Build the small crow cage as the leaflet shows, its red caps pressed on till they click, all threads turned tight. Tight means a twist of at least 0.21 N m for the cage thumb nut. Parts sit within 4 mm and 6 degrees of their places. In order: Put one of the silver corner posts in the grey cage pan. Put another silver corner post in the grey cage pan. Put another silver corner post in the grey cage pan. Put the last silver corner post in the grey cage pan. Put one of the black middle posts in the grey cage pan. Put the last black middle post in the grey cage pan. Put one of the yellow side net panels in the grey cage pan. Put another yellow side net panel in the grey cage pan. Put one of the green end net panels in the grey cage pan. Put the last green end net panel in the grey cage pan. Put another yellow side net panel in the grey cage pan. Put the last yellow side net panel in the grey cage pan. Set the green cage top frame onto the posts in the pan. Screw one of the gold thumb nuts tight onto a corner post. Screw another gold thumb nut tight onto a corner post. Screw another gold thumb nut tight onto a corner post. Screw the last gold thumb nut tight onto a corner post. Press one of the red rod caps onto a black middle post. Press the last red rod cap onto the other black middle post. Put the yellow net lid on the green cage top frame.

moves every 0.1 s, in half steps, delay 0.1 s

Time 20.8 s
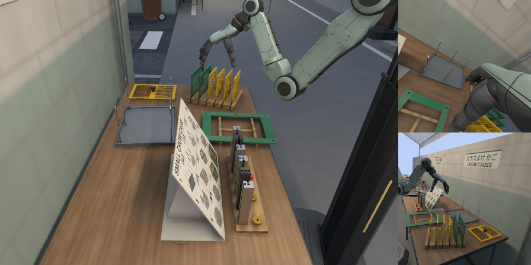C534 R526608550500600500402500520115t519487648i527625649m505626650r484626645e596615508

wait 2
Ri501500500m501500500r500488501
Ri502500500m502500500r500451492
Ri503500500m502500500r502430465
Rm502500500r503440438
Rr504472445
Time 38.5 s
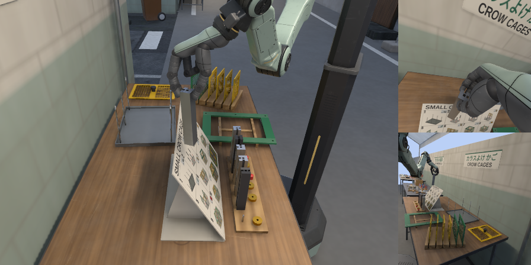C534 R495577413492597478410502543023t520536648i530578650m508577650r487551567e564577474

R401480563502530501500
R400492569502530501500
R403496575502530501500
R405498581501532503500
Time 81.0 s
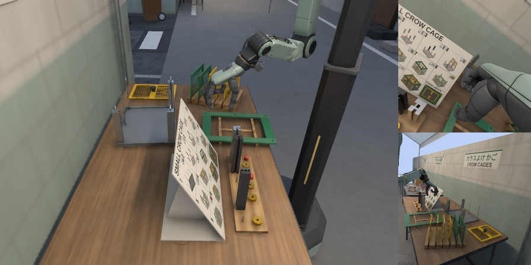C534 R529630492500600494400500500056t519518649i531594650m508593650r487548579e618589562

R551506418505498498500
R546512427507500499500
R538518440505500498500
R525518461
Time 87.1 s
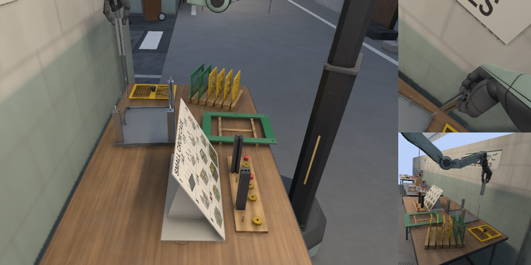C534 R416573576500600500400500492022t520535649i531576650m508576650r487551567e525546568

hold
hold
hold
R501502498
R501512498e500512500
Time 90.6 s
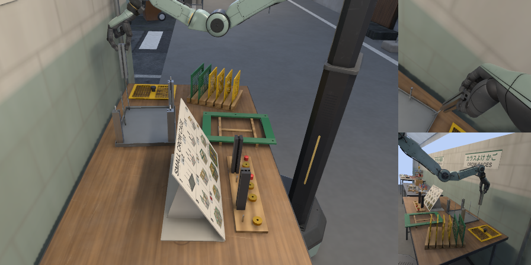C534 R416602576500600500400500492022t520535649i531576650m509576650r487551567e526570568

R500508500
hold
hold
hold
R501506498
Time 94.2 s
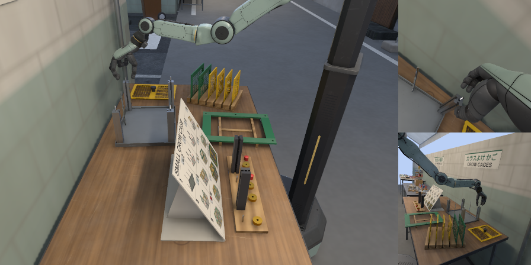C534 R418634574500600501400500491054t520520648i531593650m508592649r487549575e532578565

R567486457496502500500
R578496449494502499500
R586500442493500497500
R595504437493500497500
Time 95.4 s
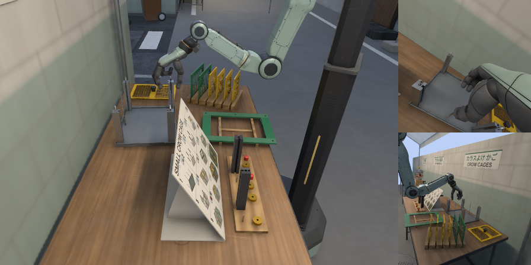C534 R476630535499599490400498495056t520518649i531594650m508594650r487548579e584610550

R597506420493502497500
R594506417493502497500
R591504413492500498500
R586504410490500497500
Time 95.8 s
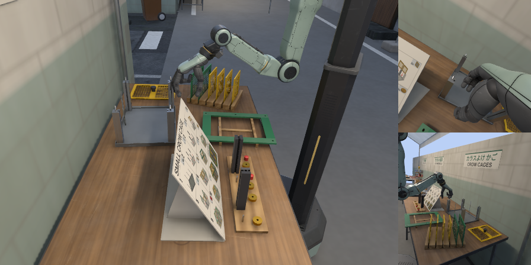C534 R497630518499599485400498497056t520518649i531594650m508594650r487548579e603613550

R579504410490500497500
R573504409492500498500
R568504411492500498500
R565504412492500498500
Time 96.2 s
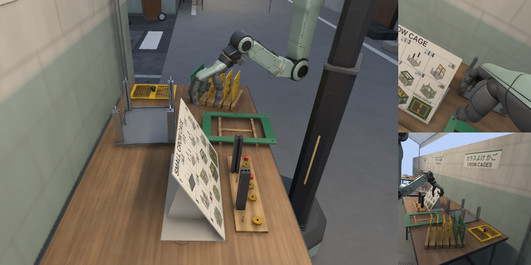C534 R515631498499598480400498498056t520518649i531594650m508594650r487548579e613613554

R563504411493500497500
R561504410493502497500
R560504409494502499500
R559506406494500499500
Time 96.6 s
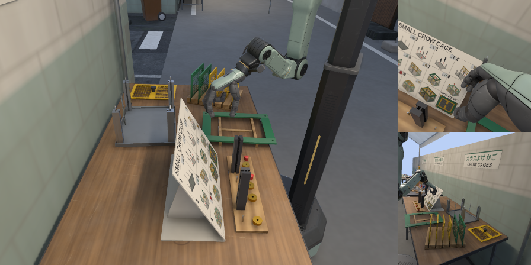C534 R529631478499597475400499499056t520518649i531594650m508594650r487548579e612613556

R554508415495500497500
R540512435495500497500
R526516459
R511516483
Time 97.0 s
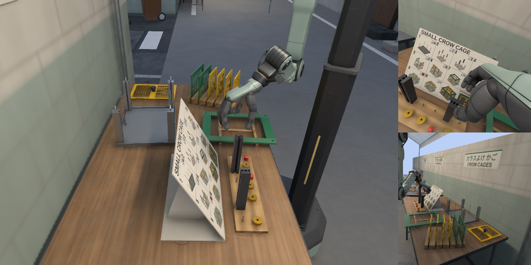C534 R541633460499596472400499500056t520518649i531594650m508594650r487548579e608613551

R502510496498498499500
R500504500
hold
hold
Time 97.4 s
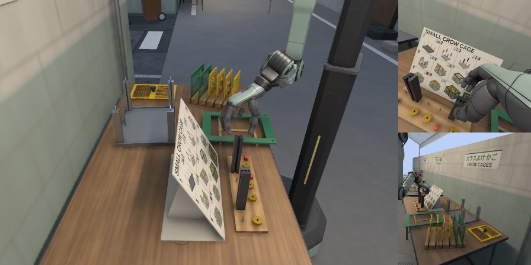C534 R542635458500596471400500500056t520518649i531594650m508594650r487548579e607613551

hold
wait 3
R500506500t500505500i500497500m500497500
R500514500t500507500i500495500m500495500
R501524503
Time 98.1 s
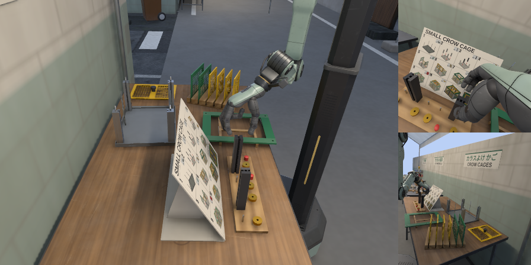C534 R542636458500596471400500500055t520519649i531593650m508593650r487548579e608613551

R501530503t500505500i500495500m500495500
R500534500t500504500i500495500m500495500
R500532500t500504500i500495500m500495500
R500524500t499504500i500495500m500495500
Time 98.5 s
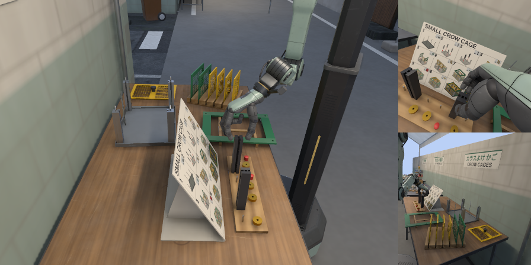C534 R542642458500596471400500500041t520526649i531587650m508586650r487548579e609613553

R500514500t499505500i500495500m500495500
Rt500505500i500495500m500495500
Rt500505500i500495500m500495500
R500500500t500505500i500495500m500495500
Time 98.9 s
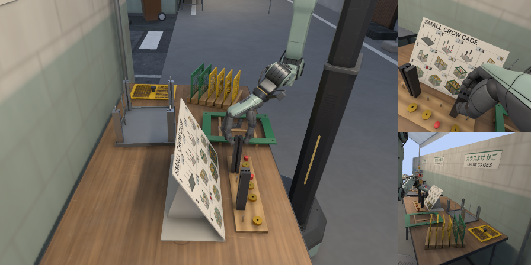C534 R542646458500596471400500500030t519532649i531580650m508580650r487548579e609613554

Rt500501500i500495500m500495500
Rt500505498i499499499m500499499
R500498500t501513496i499496498m500496498r500500497
R500490500t502520494i498494498m499494497r500500496
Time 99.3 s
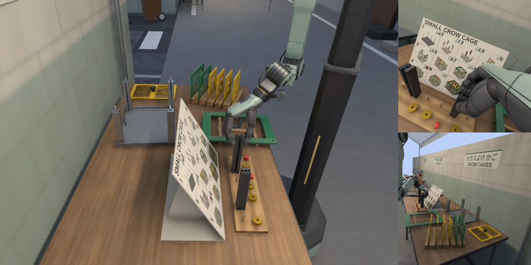C534 R542646458500596471400500500025t519532649i531577650m508577650r487548579e609613554

R500474500t502519495i499491498m499492497
R500452500m499491497r500500497
R499434502r500500497
R492428512r500500497
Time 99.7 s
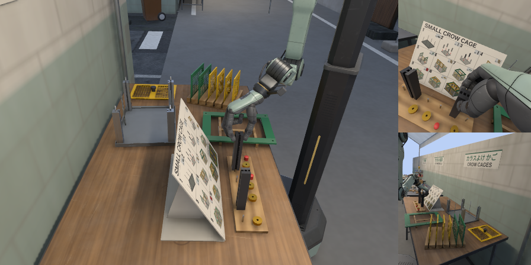C534 R542640458500596470400499500023t519536648i531578650m508578650r487549575e608613553

R480428524r500501497
R462438546r500501497
R449448564
R441460576r500501497
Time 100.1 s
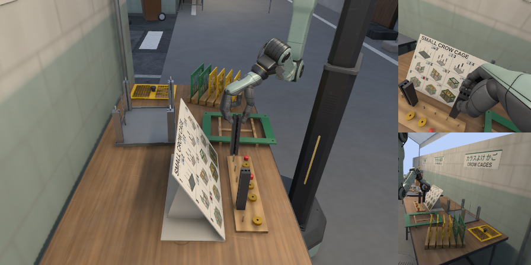C534 R538625464500596470400500500023t519536648i531577650m508577650r487549571e607613550

R438468577500498500500
R437470579
R435468580r500502499
R435468580
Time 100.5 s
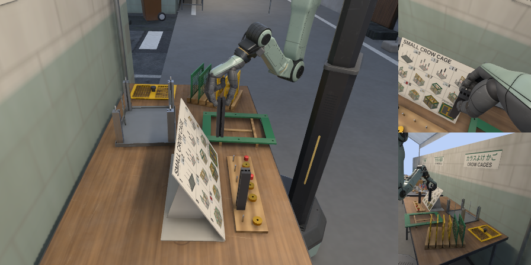C534 R524617481501595470400500498023t519536648i531577650m508577650r487550568e606613550

R437470579502498501500
R437470579502496501500
R434468581
R432468585
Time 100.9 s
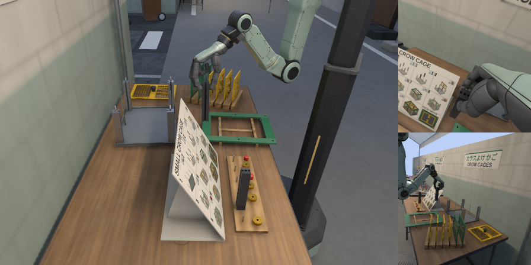C534 R510611498501595470400500496023t519536648i531577650m508577650r487552568e599613547

R428466589500500500500
R426464593500498500500
R426464593502498501500
R427466591
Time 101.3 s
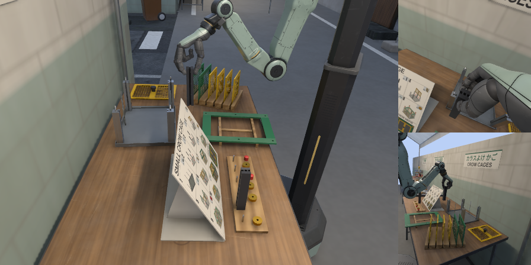C534 R494603518502595470400501495023t519536648i531577650m508577650r487552568e584610548

R431468587502498501500
R437472580502496501500
R452484563
R468496542
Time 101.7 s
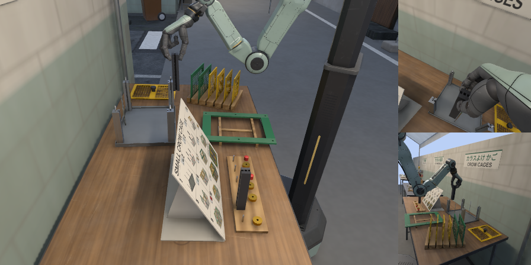C534 R479597537503595470400501492023t519536648i531577650m508577650r487552568e567605555

R483504521499500502500
R495506506
R500504500
hold
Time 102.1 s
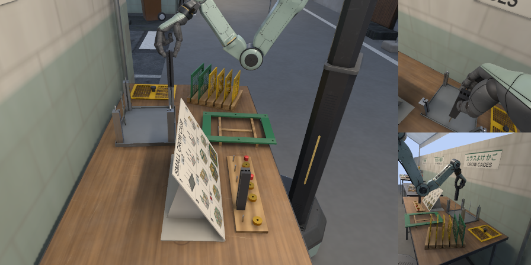C534 R474597543503595470400500492023t519536648i531577650m508577650r487552568e564603558

hold
R500500500
hold
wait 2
R499504502
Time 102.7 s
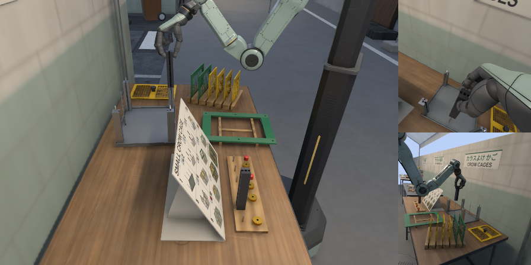C534 R474597543502595470400500492023t519536648i531577650m508577650r487552568e564603558

R496508503
R497512501
R498514499
R500516500
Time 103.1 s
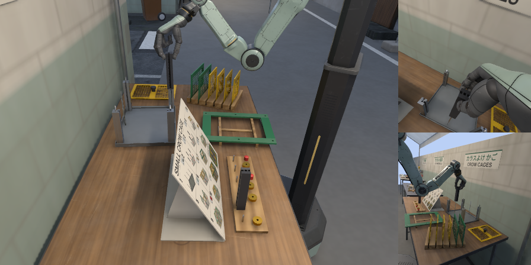C534 R474599543503595470400500492023t519536648i531577650m508577650r487552568e565603558

R500516500
R500514500
R500514500
R502516501
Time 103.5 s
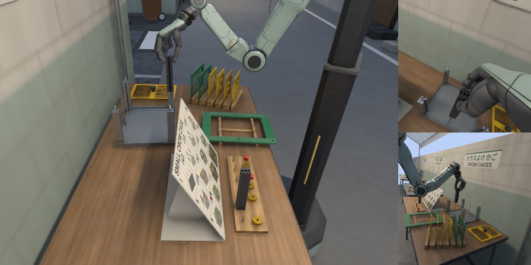C534 R473603543502595470400500492023t519536648i531577650m508577650r487552568e567604557

R502514501
R500508500
hold
hold
